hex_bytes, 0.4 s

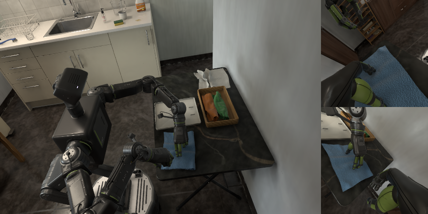R -119 891 601, 1 100 0, 91 -1 42, 25, tips 15 27 125, 23 66 125, 6 66 125, -10 40 66, -21 39 59. L -44 1009 781, 0 100 0, 6 0 100, 84, tips 15 1 126, 24 -99 126, 7 -98 126, -10 -40 62, -21 -40 55. Base. Camera 1029, -10 66 74, 99 15 0

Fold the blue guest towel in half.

8C686384B80280B63884280076B7FF7FD8887FE8008898028008008008008008007FF80074B8008008001437FD8257F38017EE7F58007EA7F58027F780A7FB7FF811800800800
